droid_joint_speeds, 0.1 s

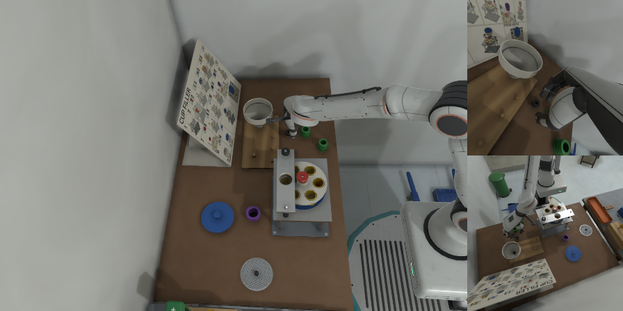R joints 30 23 103 -61 47 76, 553 -393 58, 0 1 -100, 10 -99 -1, 42, tips 21 35 176, 34 98 178, 9 98 178, -14 57 94, -30 56 85. Torso joints 376. Base. Camera 596 445 1173, 13 -53 -84, -99 -8 -10

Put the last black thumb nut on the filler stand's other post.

[0.02, 0.16, -0.13, -0.01, -0.04, 0.03, 0.69, 0.000, 0.000, 0.000, 0.000, 0.000, 0.000, 0.000, 0.000, 0.000, 0.000, 0.000, 0.000, 0.000, 0.000, 0.000, -0.001, 0.000, 0.000, 0.00]
